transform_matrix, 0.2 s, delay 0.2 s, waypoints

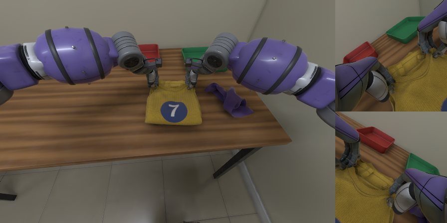R 610 -93 65, -9 12 -99, 99 11 -7, 1, tips 17 44 119, 21 61 124, 4 60 123, -13 62 122. L 606 55 68, -9 -11 -99, -99 15 7, 0, tips 17 -48 118, 21 -60 124, 4 -58 122, -13 -62 122. Base. Head 0 52. Camera 185 0 436, 62 0 -78, 0 -100 0
right matrix: -0.097 0.991 -0.087 0.610 0.988 0.106 0.116 -0.093 0.124 -0.075 -0.989 0.065; gripper: 0.001; thumb: 0.017 0.044 0.119; index: 0.021 0.061 0.124; middle: 0.004 0.060 0.123; ring: -0.013 0.062 0.122
left matrix: -0.141 -0.986 -0.089 0.606 -0.982 0.151 -0.112 0.055 0.124 0.072 -0.990 0.068; gripper: 0.000; thumb: 0.017 -0.048 0.118; index: 0.021 -0.060 0.124; middle: 0.004 -0.058 0.122; ring: -0.013 -0.062 0.122
base: 0.000 0.000 0.000
head: 0.000 0.902

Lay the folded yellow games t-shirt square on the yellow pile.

right matrix: -0.095 0.991 -0.098 0.612 0.987 0.106 0.117 -0.093 0.126 -0.086 -0.988 0.065; gripper: 0.000; thumb: 0.020 0.071 0.103; index: 0.020 0.039 0.115; middle: 0.005 0.049 0.119; ring: -0.013 0.057 0.122
left matrix: -0.139 -0.985 -0.105 0.609 -0.983 0.150 -0.108 0.055 0.122 0.088 -0.989 0.068; thumb: 0.021 -0.071 0.104; index: 0.020 -0.037 0.115; middle: 0.004 -0.050 0.120; ring: -0.013 -0.057 0.122
head: -0.002 0.902
